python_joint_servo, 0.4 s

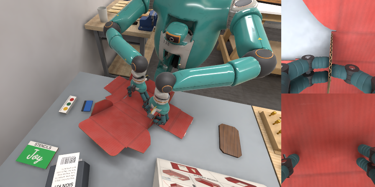R joints 75 28 -67 86 67 -87 -15, 477 -26 27, 7 0 -100, 8 100 1, 92, tips 0 -55 146, 12 54 146, -12 53 147. L joints 85 41 -78 79 -98 76 -38, 547 122 61, 9 0 -100, -6 -100 0, 0, tips 0 10 129, 12 -5 130, -12 -5 130. Torso joints 479. Base. Camera 830 215 607, -54 -34 -78, -56 83 2
right.servo_j([1.304, 0.497, -1.170, 1.494, 1.161, -1.522, -0.270])
right.gripper.move(0.092)
right.move_thumb(0.000, -0.055, 0.146)
right.move_index(0.012, 0.054, 0.146)
right.move_middle(-0.012, 0.053, 0.147)
left.servo_j([1.478, 0.724, -1.362, 1.381, -1.719, 1.332, -0.656])
left.gripper.move(0.000)
left.move_thumb(0.000, 0.010, 0.129)
left.move_index(0.012, -0.005, 0.130)
left.move_middle(-0.012, -0.005, 0.130)
torso.move(0.479)
base.move(0.000, 0.000, 0.000)

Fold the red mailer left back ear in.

right.servo_j([1.314, 0.486, -1.176, 1.452, 1.171, -1.508, -0.362])
right.gripper.move(0.091)
right.move_thumb(0.000, -0.054, 0.146)
right.move_index(0.012, 0.053, 0.146)
right.move_middle(-0.012, 0.054, 0.147)
left.servo_j([1.467, 0.733, -1.363, 1.387, -1.722, 1.338, -0.561])
left.move_thumb(0.000, -0.003, 0.120)
left.move_index(0.012, 0.006, 0.124)
left.move_middle(-0.012, 0.006, 0.123)
